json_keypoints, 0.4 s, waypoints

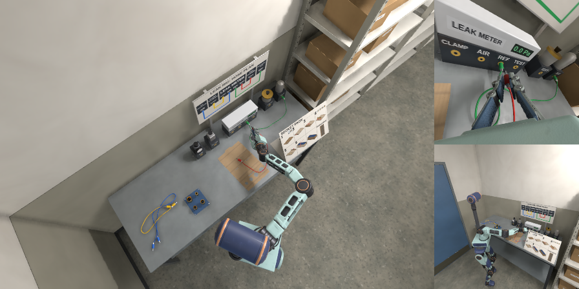R 764 234 978, 79 41 -46, 61 -45 66, 14. Base. Camera -80 149 2737, 35 16 -92, 30 -95 -6
{"arm": {"points": [669.1, 185.2, 1033.2, 753.6, 241.7, 967.2, 774.5, 226.4, 989.8]}, "base": [0.0, 0.0, 0.000]}

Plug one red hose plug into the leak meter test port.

{"arm": {"points": [688.7, 191.3, 1053.5, 773.6, 226.4, 975.6, 786.5, 217.6, 988.2]}}
